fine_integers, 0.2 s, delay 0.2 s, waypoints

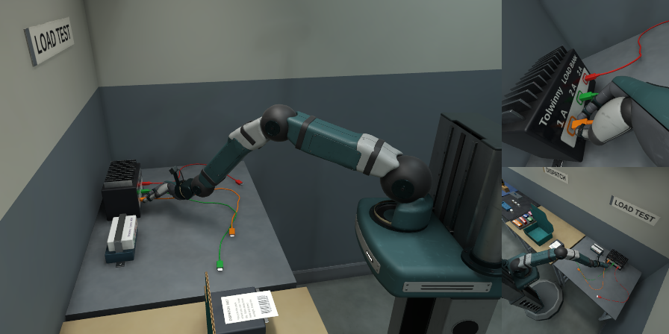R 792 -329 54, 91 22 -35, 15 -97 -22, 0, tips 10 37 124, 16 57 126, 7 45 63. Base. Camera 425 793 705, 0 -90 -43, -100 0 0
79186,-32931,5447,-23886,-16,-16049,0,984,3721,12351,1649,5712,12609,685,4455,6314,0,0,0

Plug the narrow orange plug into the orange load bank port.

79684,-32586,5634,-23890,-88,-16034,0,1790,6667,11056,2207,2487,10895,683,4453,6314,24,1,12
